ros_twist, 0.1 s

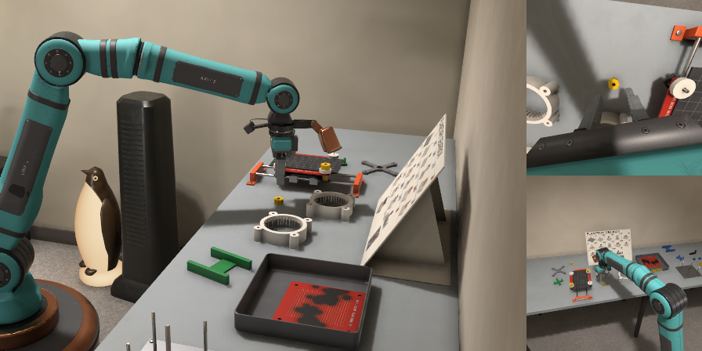R 806 -125 77, 0 0 -100, 19 98 0, 40. Base. Camera 357 -1676 687, 24 91 -35, 97 -25 2

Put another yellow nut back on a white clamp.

twist: {linear: {x: 0.002, y: -0.002, z: -0.081}, angular: {x: -0.01, y: 0.01, z: 0.04}}
gripper: {position: 0.040}
cmd_vel: {linear: {x: 0.000, y: 0.000}, angular: {z: 0.00}}
